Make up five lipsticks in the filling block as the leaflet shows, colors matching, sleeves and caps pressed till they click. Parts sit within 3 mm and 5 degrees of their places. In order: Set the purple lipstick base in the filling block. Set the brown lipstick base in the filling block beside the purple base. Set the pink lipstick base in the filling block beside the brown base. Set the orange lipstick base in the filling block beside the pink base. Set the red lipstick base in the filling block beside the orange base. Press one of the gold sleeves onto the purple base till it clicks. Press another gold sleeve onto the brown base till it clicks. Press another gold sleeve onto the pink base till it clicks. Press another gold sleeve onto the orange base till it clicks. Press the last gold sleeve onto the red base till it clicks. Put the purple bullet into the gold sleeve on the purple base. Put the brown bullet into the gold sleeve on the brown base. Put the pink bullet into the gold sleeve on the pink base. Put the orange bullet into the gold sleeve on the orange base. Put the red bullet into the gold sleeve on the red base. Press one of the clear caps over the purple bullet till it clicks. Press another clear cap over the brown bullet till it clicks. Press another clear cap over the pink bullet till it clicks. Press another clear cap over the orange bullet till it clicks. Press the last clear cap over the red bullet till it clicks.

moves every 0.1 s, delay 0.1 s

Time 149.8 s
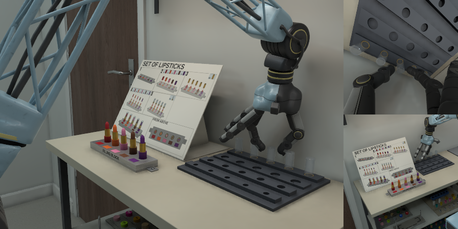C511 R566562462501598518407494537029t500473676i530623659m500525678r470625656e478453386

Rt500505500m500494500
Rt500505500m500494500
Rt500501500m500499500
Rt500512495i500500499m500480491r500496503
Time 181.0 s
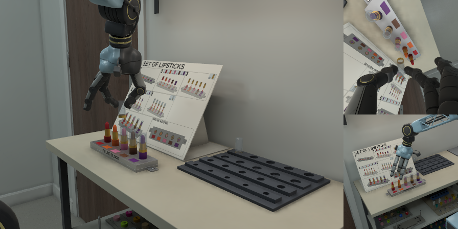C511 R460539492494594534400494498014t500481675i530595676m500518677r470597675e431437365

R490511503r500497501
R498506500
hold
hold
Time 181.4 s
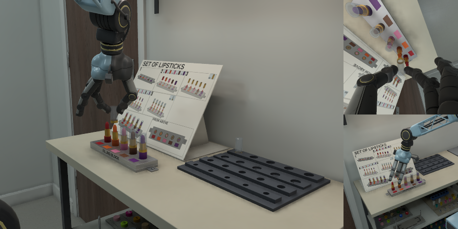C511 R456543494493594534400494496014t500481675i530595676m500518677r470595676e431437366

hold
hold
hold
R501505500
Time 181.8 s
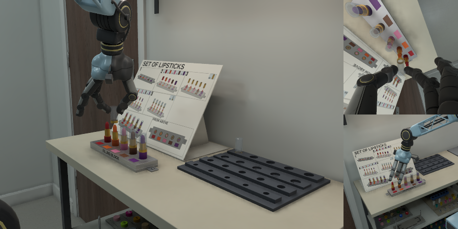C511 R456543493493594534400494496014t500481675i530595676m500518677r470595676e431437366

R501510501
R501514501
R500513501
R500513499
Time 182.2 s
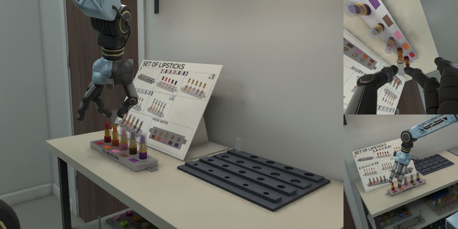C511 R456546494493594534400494496014t500481675i530595676m500518677r470595676e432437367

R500512500
R500513500
R500515500
R500517499
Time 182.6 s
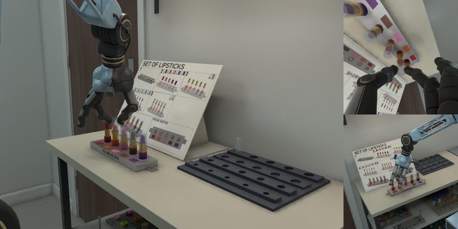C511 R456552494493594534400494496014t500481675i530595676m500518677r470595676e433438369

R500517499
R500515500
R500513499
R500513499
